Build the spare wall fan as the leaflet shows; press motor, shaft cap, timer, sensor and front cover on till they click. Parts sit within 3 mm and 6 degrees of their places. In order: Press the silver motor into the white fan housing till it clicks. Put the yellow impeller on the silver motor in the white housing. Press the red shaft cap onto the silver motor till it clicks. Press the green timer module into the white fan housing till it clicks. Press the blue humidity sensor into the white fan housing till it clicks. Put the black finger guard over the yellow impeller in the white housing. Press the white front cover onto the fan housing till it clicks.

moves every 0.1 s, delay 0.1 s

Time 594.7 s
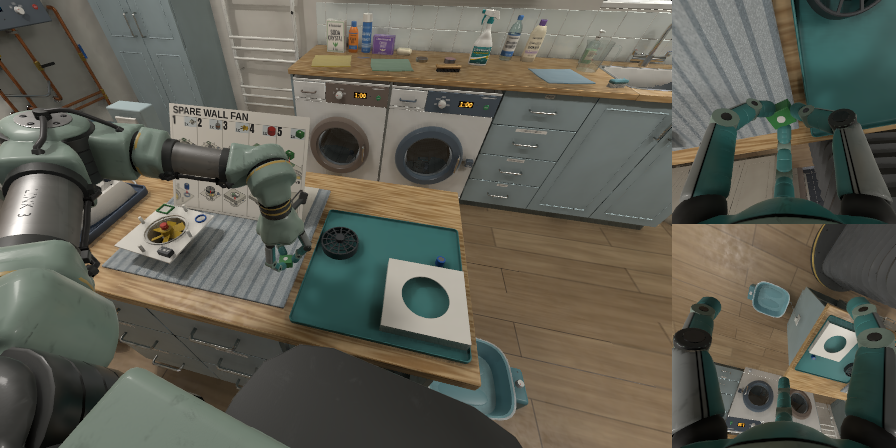C545 R619558276500600500407500537142t500418647i571541647m429541647e640526215 L467624348500600500600500504022t500517645i518490646m483491646e399548327 E522545

L438488530500507500500
L438488530500507500500
L438488530501507500500
L438488530501507500500
L437488530501508501500t500490495m518507490e484498483
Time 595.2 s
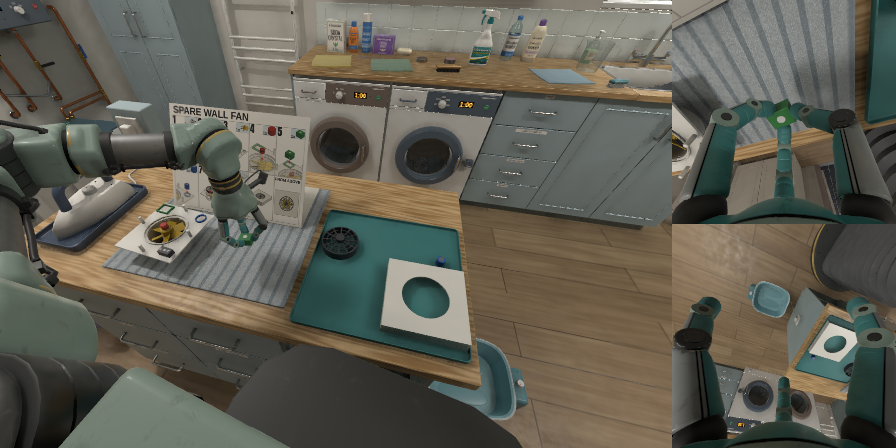C545 R619558276500600500407500537142t500418647i571541647m429541647e640526215 L441620360501600500600499494021t500517645i517490646m483491646e386548316 E522545

L438487530500508501500e488496486
L438487530500508501500e492496490
L439487530500507500500e496497495
L438488529500507500500e499497498
L438488530501507501500
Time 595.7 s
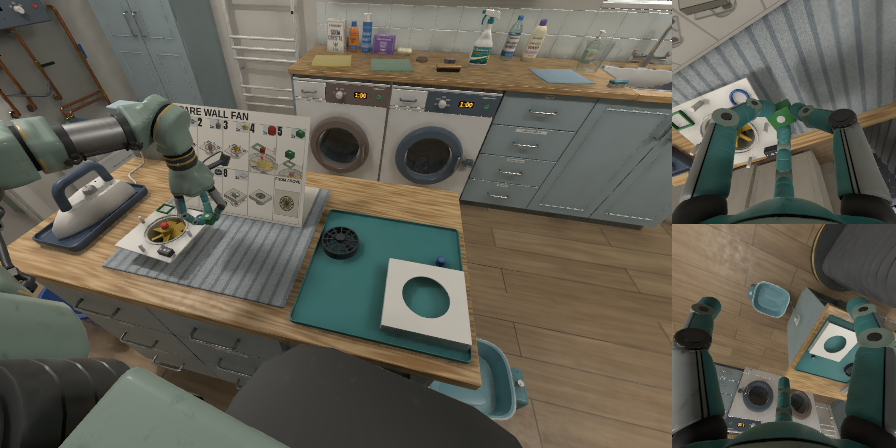C545 R619558276500600500407500537142t500418647i571541647m429541647e640526215 L415615373501600499599499484021t500517645i518490646m483490646e382546311 E522545

L438488530501508501500i482507491m517508491
L439487530501508501500
L440488529500507501500
L447493525500506501500
L456499521500505501500
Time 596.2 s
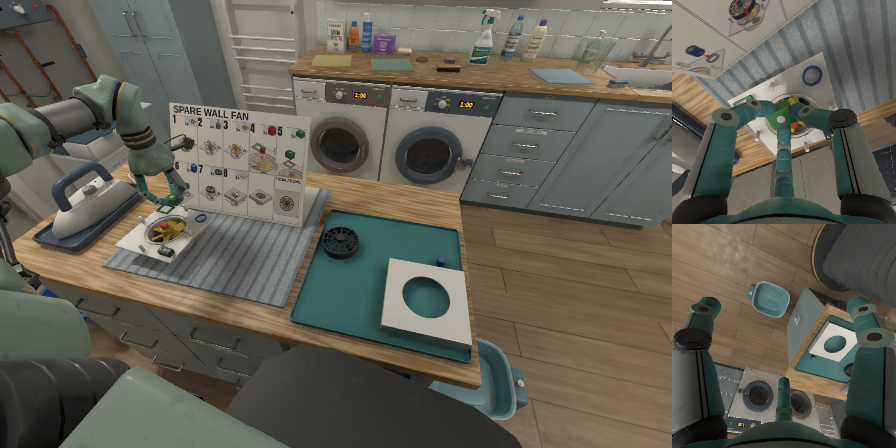C545 R619558276500600500407500537142t500418647i571541647m429541647e640526215 L390611385501600499596499474021t500517645i518490646m483491646e387545316 E522545

L470508514501504501500
L483515507
L493516502
L498512499
L500506499
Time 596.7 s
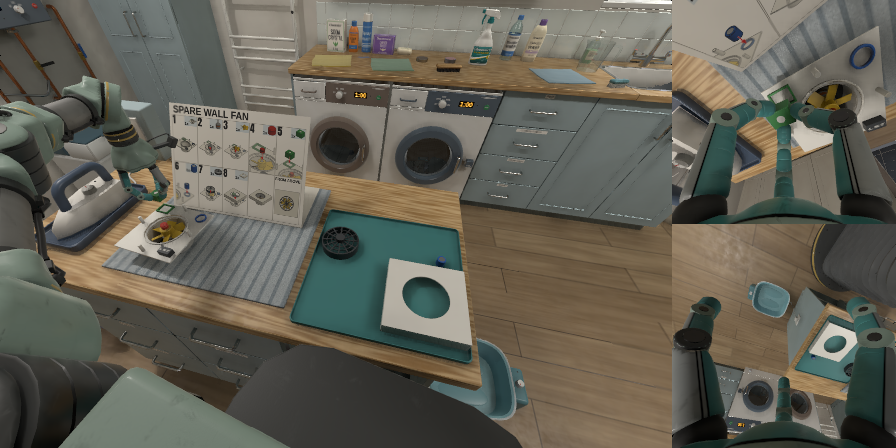C545 R619558276500600500407500537142t500418647i571541647m429541647e640526214 L380615390500600499595499470021t500517645i518490646m483491646e392548321 E522545

hold
hold
Li482506491m518507491
hold
L501498498
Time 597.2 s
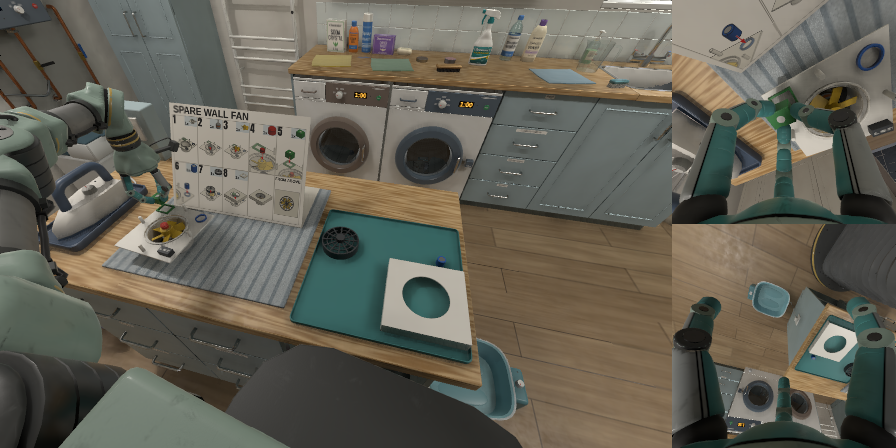C545 R619558276500600500407500537142t500418647i571541647m429541647e640526215 L379617390500600500595500470021t500516645i518490646m483490646e392548321 E522545

hold
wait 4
L502498497
hold
hold
hold
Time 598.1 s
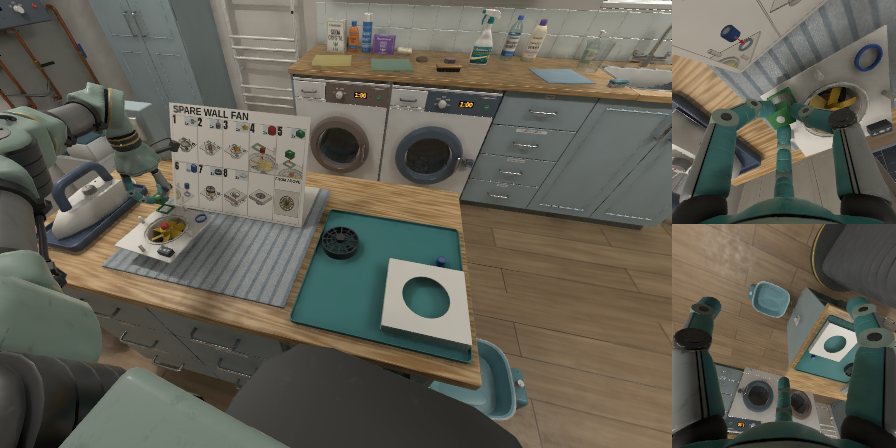C545 R619558276500600500407500537142t500418647i571541647m429541647e640526215 L380617390500600500595500470021t500516645i518490646m483490646e391548321 E522545

hold
L500499498501500500500t500491496m519506490
L501501498502500500500
L501504497503500500500
L501505497503500501500
L501506497503500501500
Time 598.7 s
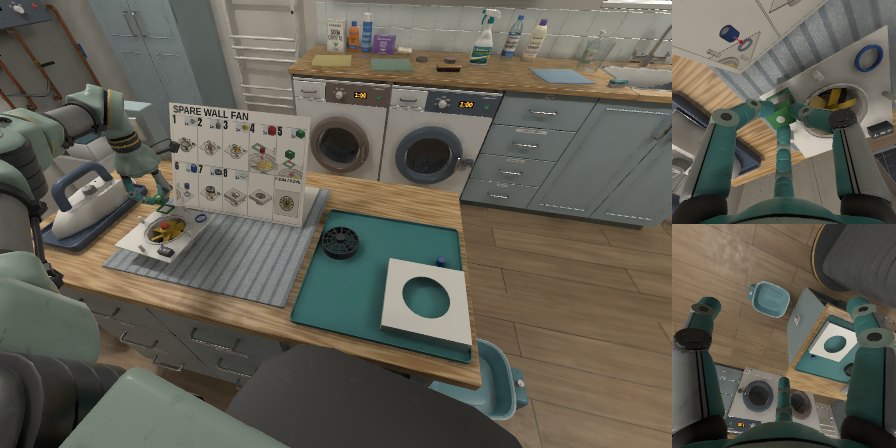C545 R619558276500600500407500537142t500418647i571541647m429541647e640526215 L380618390500600502595500470022t500516645i518490646m483490646e389549319 E522545

L501505498i481507490
L501506498502500500500
L501505499
L501506499
L501505499
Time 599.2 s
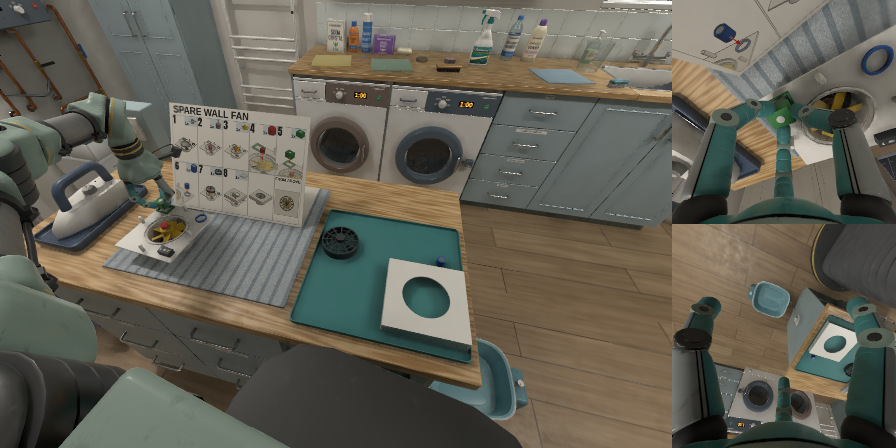C545 R619558276500600500407500537142t500418647i571541647m429541647e640526215 L380621390499600504595502470022t500516645i518490646m483490646e388550317 E522545

L501506498
L500505498
L500504498
L500504498
hold
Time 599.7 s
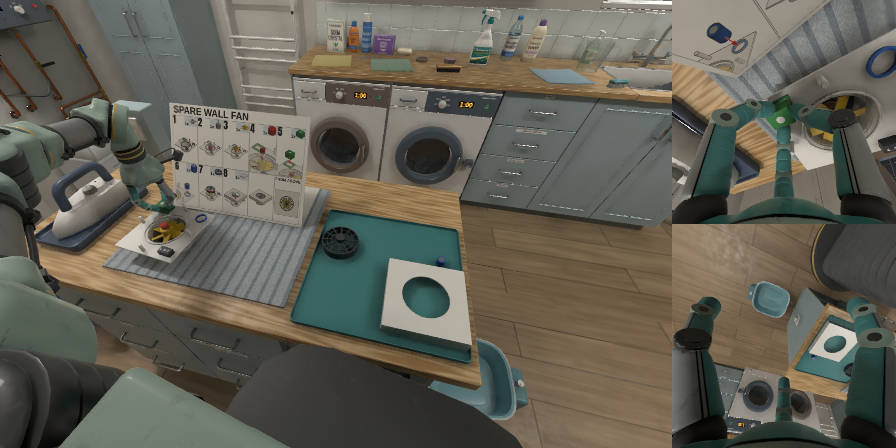C545 R619558276500600500407500537142t500418647i571541647m429541647e640526215 L380623390499600505595502470021t500516645i517490645m483490646e388551318 E522545

Lt500492497i482506491
hold
hold
L500499499
L500498499t500494497i485505493m514505493
Lt500498499i495502498m505502498
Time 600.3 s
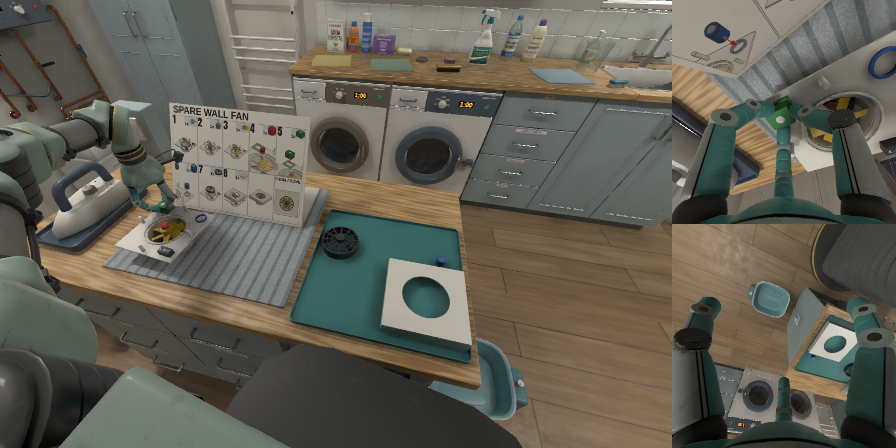C545 R619558276500600500407500537142t500418647i571541647m429541647e640526215 L380624390499600505595502470022t500516645i518489645m483490646e388551318 E522545

Lt500501500i501500500m499500500
Lt500502500i502499500m499499500
Lt500503500i502498500m498498500
Lt500504500i503498500m497498500
Lt500507500i504497500m495497500
Lt500506501m497498501
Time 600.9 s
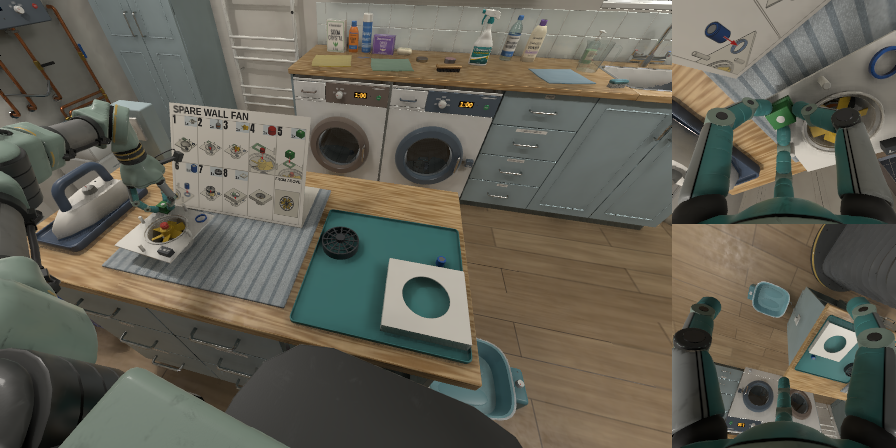C545 R619558276500600500407500537142t500418647i571541647m429541647e640526215 L380624390499600505595502470032t500522646i522487646m479488646e388551318 E522545

Lt500505501i501500501
L501498498m499500501
L501496498
L501486498
L502475498t500497500i497501500m503502500
L513469496t500496499i495503498m505503498
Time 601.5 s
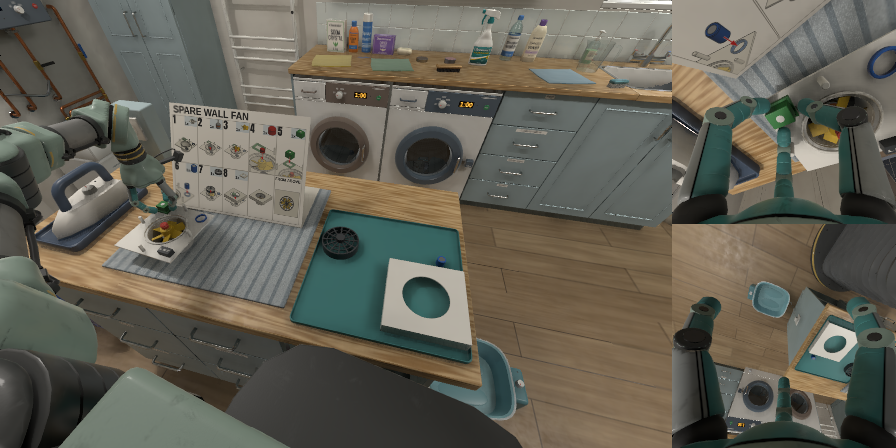C545 R619558276500600500407500537142t500418647i571541647m429541647e640526215 L380622390499600505595502470038t500527646i523487647m477487647e387550317 E522545

L527470493500502500500t500498500i498501500m502501500
L545480490500503500500t500496499i494503498m506503498
L558491487499504500500t500500501i501500501m499499501
L566499486499504500500
L569503485499505500500e507495507
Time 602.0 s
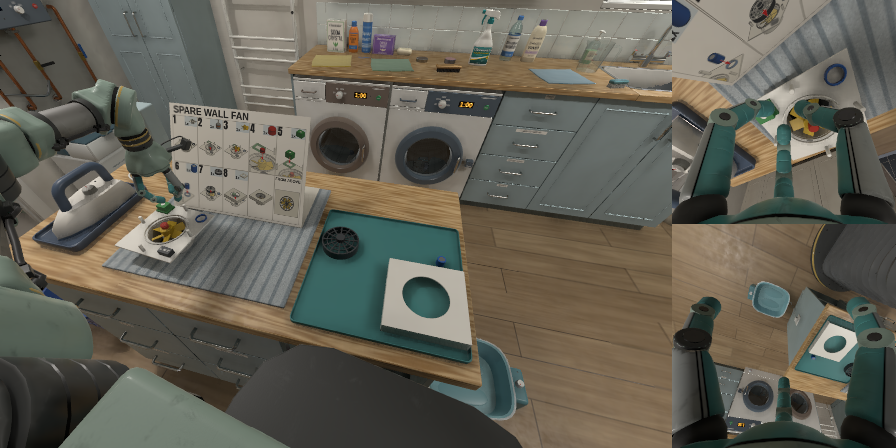C545 R619558276500600500407500537142t500418647i571541647m429541647e640526215 L395614387500600504594502467028t500523646i519489646m481489646e385547315 E522545

L569504485499505500500t500501500
L569504485499505500500
L569503485500505500500
L569503485500505500500
L569503485500505499500
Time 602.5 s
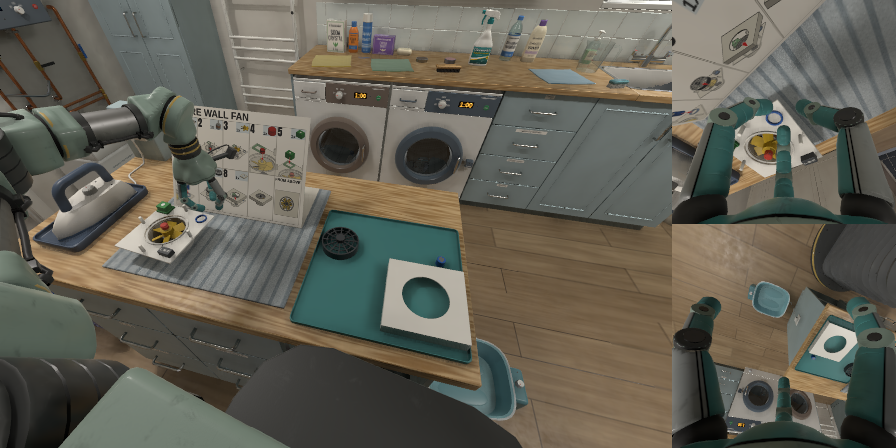C545 R619558276500600500407500537142t500418647i571541647m429541647e640526215 L423616382499600504592502460032t500524647i520489647m479488647e390545320 E522545

L569504485499504499500
L569504484499504499500
L569504485499504500500
L569504485499505500500e541495526
L569504485500505500500e544497526
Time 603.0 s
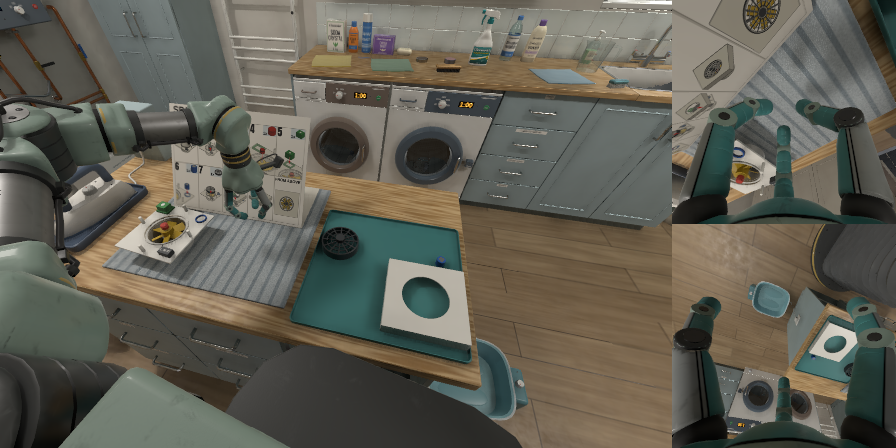C545 R619558276500600500407500537142t500418647i571541647m429541647e640526215 L452618376499600503589502455032t500524647i520489647m479488647e403544329 E522545

L569504485500505499500e545499524
L569503485500505499500
L568504485499505499500
L568503485499505500500
L568504485499505500500
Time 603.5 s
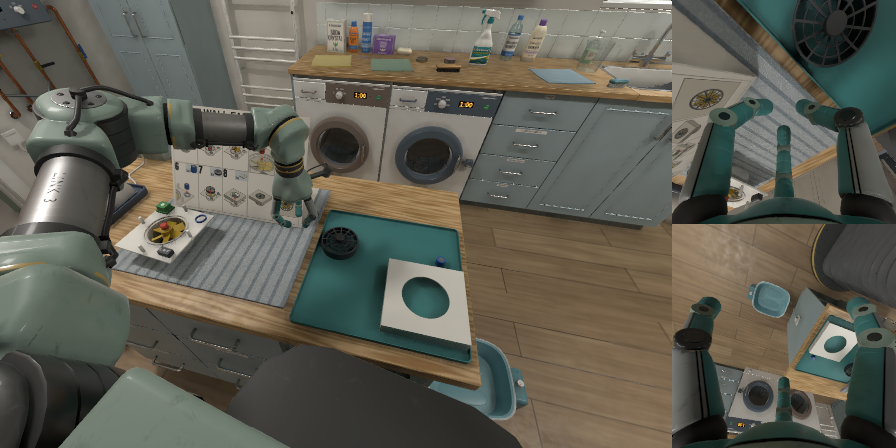C545 R619558276500600500407500537142t500418647i571541647m429541647e640526214 L481620371500600502586502448032t500524647i520489647m479488647e422544339 E522545

L568504485500504500500
L568504485500504499500
L568504485500504499500
L568503485500505499500
L568504485500505500500
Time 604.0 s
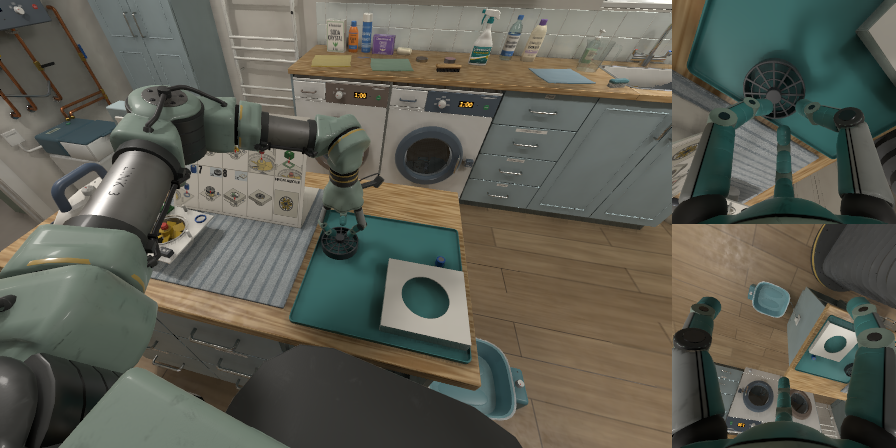C545 R619558276500600500407500537142t500418647i571541647m429541647e640526214 L509622366499600501582501443032t500524647i520489647m479488647e446546344 E522545

L568504485500505500500
L568504486500505500500
L568504486499505499500
L567504485499505499500
L567503485500505499500
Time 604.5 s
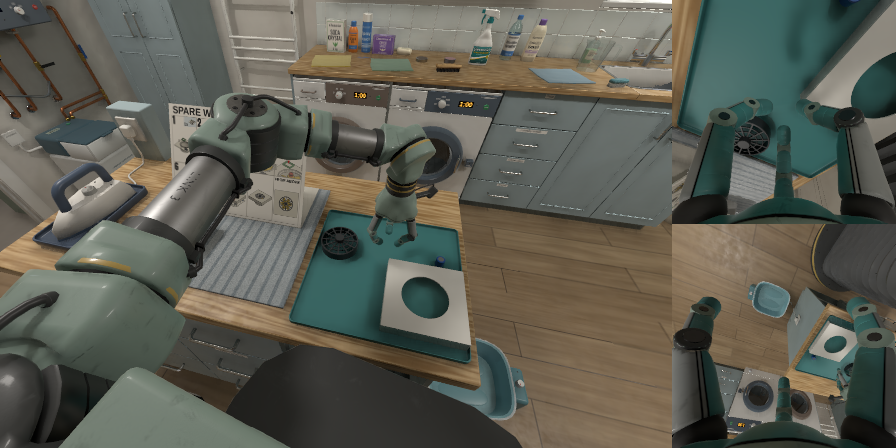C545 R618558276500600500407500537142t500418647i571541647m429541647e640526214 L538625360499600500578501437032t500524647i520489647m479488647e474549342 E522545

L566504485500504499500
L559505487500504499500
L549505489500503499500
L532506493
L517507495
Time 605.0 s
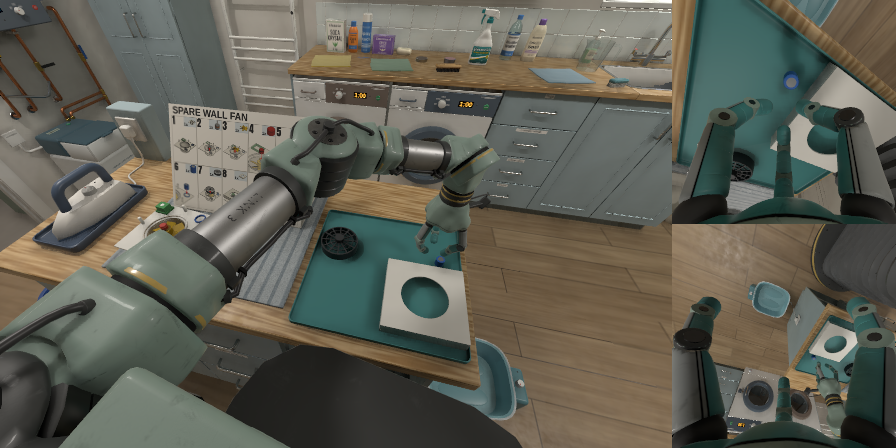C545 R618558276500600500407500537142t500418647i571541647m429541647e639526215 L562627356499600500574500433032t500524647i520489647m479488647e498554332 E522545

L505506498501501500500
L500505499
hold
hold
hold
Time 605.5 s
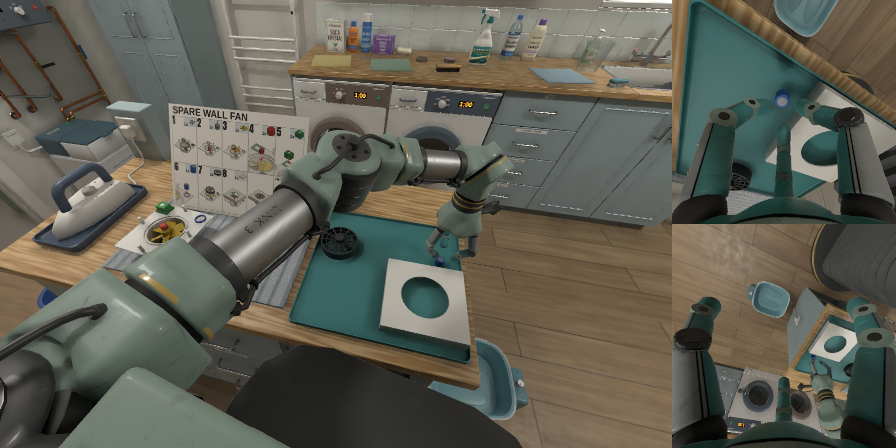C545 R618558276500600500407500537142t500418647i571541647m429541647e639526215 L566630355499600500573501432032t500524647i520489647m479488647e501556330 E522545

hold
hold
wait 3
L496498499
hold
L496499500
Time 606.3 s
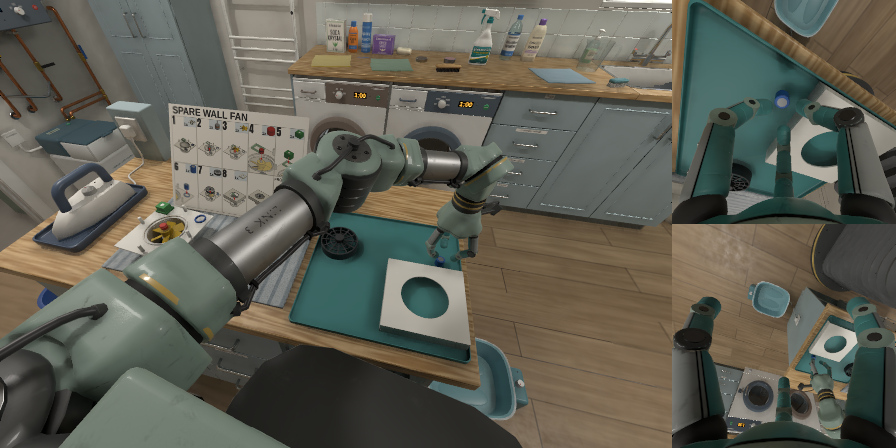C545 R618558276500600500407500537142t500418647i571541647m429541647e639526215 L565630355499600500573501432032t500524647i520489647m479488647e501556330 E522545

L497499499
hold
hold
hold
L500503500500500499500
L501509501
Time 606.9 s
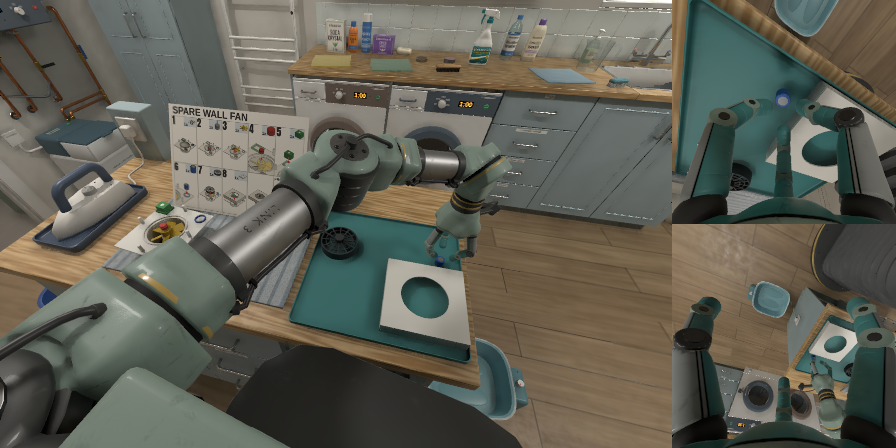C545 R618558276500600500407500537142t500418647i571541647m429541647e639526215 L565630355499600500573501432032t500524647i520489647m479488647e500556330 E522545

L501517501
L500520500
L499519499
L499514499
L498507499
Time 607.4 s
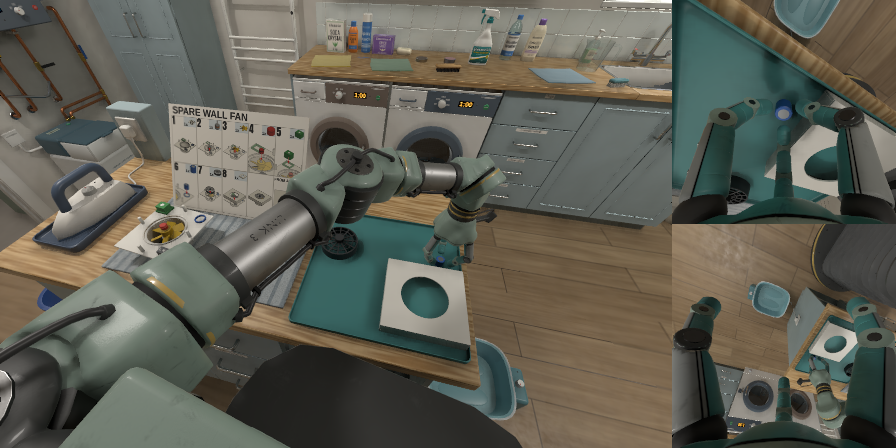C545 R618558276500600500407500537142t500418647i571541647m429541647e639526215 L566637356500600500573500432032t500524647i520489647m479488647e502561329 E522545

hold
hold
L498499499t500496500i496502500m504503500
Lt500495500i495502500m505503500
Lt500495500i495502500
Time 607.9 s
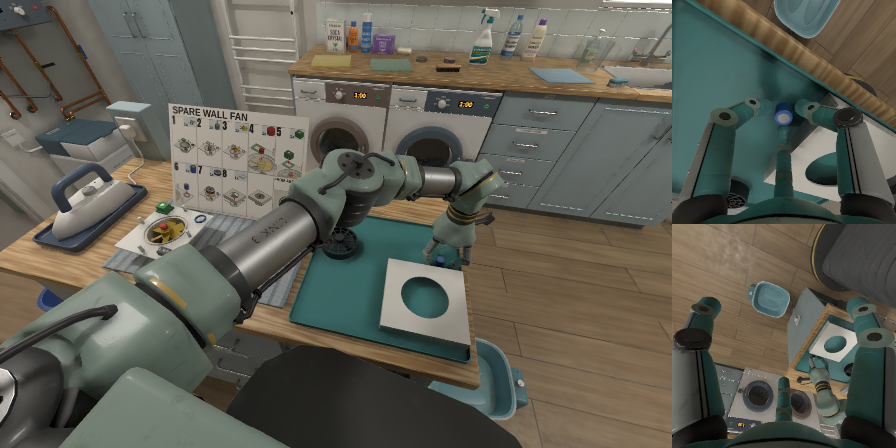C545 R618558276500600500407500537142t500418647i571541647m429541647e639526215 L566638356500600500573500432026t500521647i518490647m482489647e502562329 E522545

Lt500495500i495503500m505503500
Lt500495500i495503500m505503500
Lt500495500i497502500m503502500
Lt500495497i493504496m507504496
Lt500490494i486508491m515508491
L498497499t500485492i480512487m520512487
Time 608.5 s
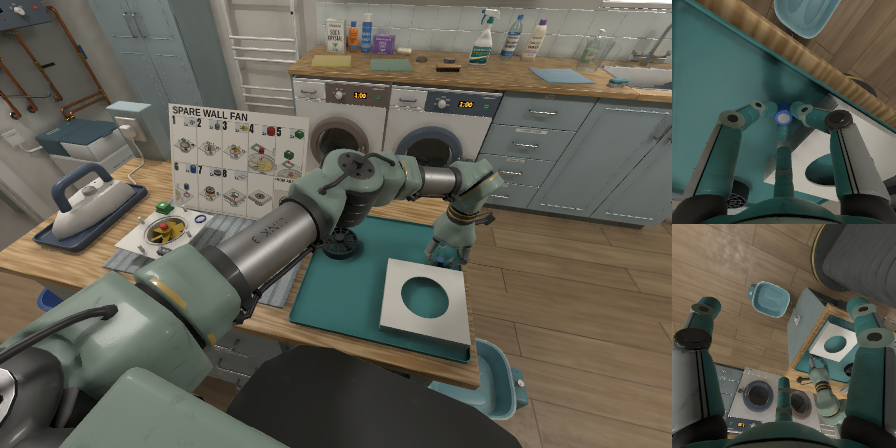C545 R618558276500600500407500537142t500418647i571541647m429541647e639526215 L566638356500600500573500432018t500517647i514492647m485491647e503562329 E522545

L498487499i481511488m519511488
L496475499
L485467501500499499500
L470467503499498500500
L453475507499497500500
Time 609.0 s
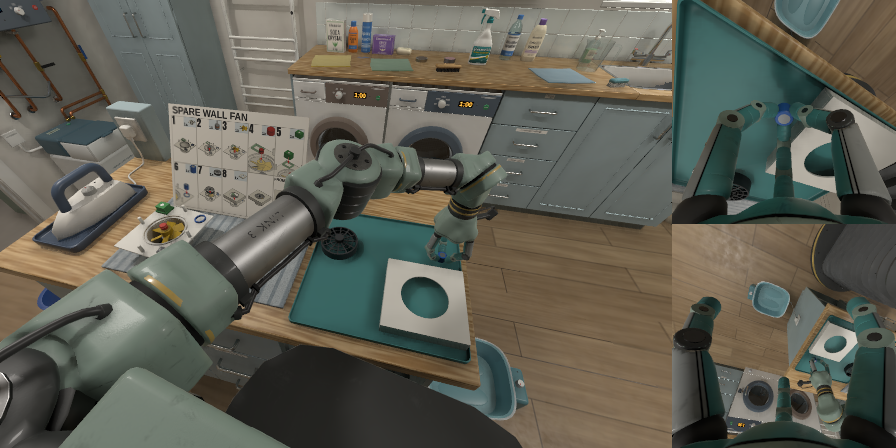C545 R618558276500600500407500537142t500418647i571541647m429541647e639526215 L564631356500600500574500432016t500516646i514492646m486492646e497555332 E522545

L441483509499496500500
L434490510500496500500
L431492510500496500500
L431492510500496500500
L431493510500496500500
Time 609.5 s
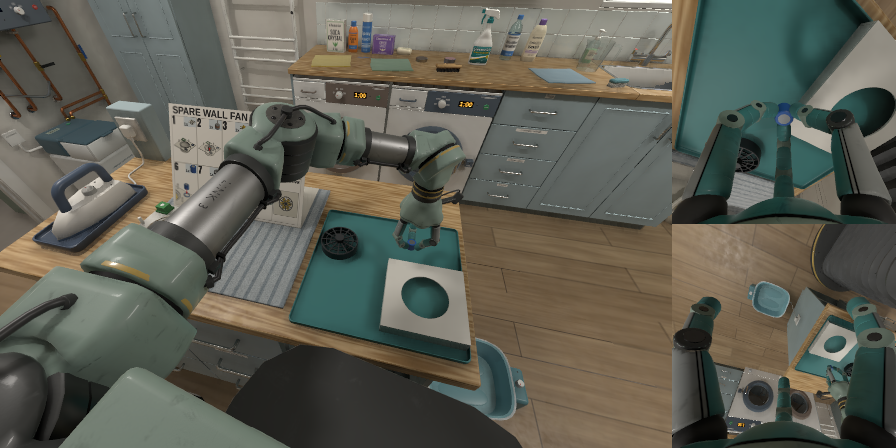C545 R618558276500600500407500537142t500418647i571541647m429541647e640526214 L540626360501600500577500436016t500516646i514492646m486492646e471549342 E522545

L431493510499496500500e436496508
L431493510499495500500
L431493510499495500500
L431493510500496501500
L431493510500496501500
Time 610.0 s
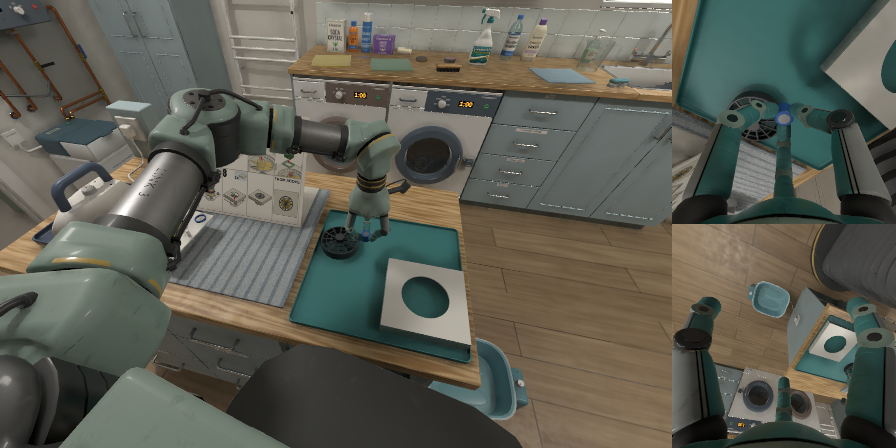C545 R619558276500600500407500537142t500418647i571541647m429541647e640526214 L512623364501600500581499442016t500516646i514492646m486492646e443546344 E522545

L431493510500496501500
L432493510500496500500
L432493511500496500500
L432493511500496500500
L431493511500495500500
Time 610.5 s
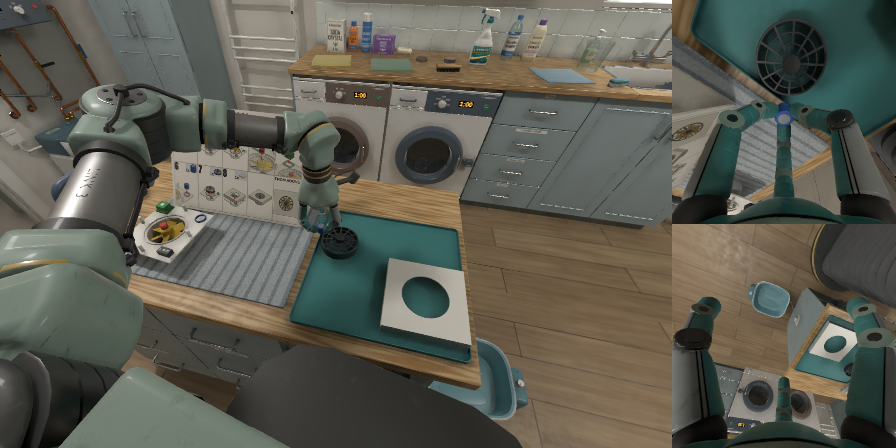C545 R619558276500600500407500537142t500418647i571541647m429541647e640526214 L485620368501600500584499446016t500516646i514492646m486492646e420544338 E522545

L431493510500495500500i481509489m518512489
L431493510500495501500
L432493510500496501500
L432493510500496501500
L433493510500496500500
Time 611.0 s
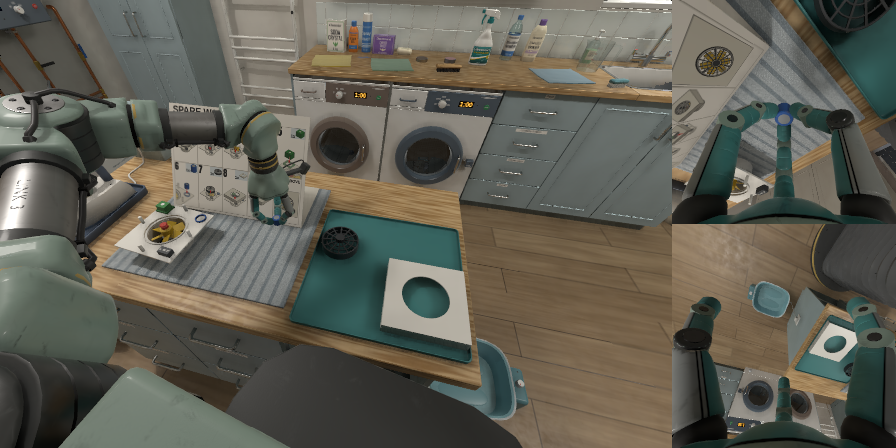C545 R619558276500600500407500537142t500418647i571541647m429541647e640526214 L456618373501600500588500452016t500516646i513492646m486492647e401544328 E522545

L432493510500496500500
L432493510500496500500
L432493510500496500500
L433493510500495501500
L435493510500496501500
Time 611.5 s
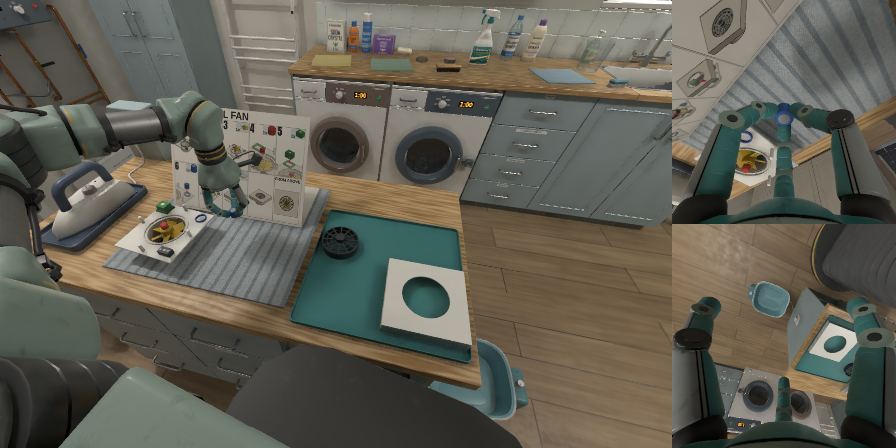C545 R619558276500600500407500537142t500418647i571541647m429541647e640526215 L429616377501600500590499457016t500516646i513492646m486492647e388545318 E522545

L442495509500496501500
L453497507
L469501504500498500500
L483504502
L493505500
